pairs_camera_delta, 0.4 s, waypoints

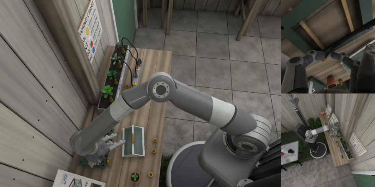R -188 325 1110, 19 44 88, 67 -71 22, 15, tips 0 -21 158, 30 119 162, 0 18 160, -30 122 160. Base. Camera 1150, -3 -50 -87

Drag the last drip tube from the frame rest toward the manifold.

position x=+0 y=+0 z=+0 grip=-14 thumb thumb_x=+0 thumb_y=+6 thumb_z=+0 index index_x=+0 index_y=+6 index_z=-6 middle middle_x=+0 middle_y=-9 middle_z=+0 ring ring_x=+0 ring_y=+4 ring_z=-3 | base forward=+0 left=+0 turn_left=+0.0
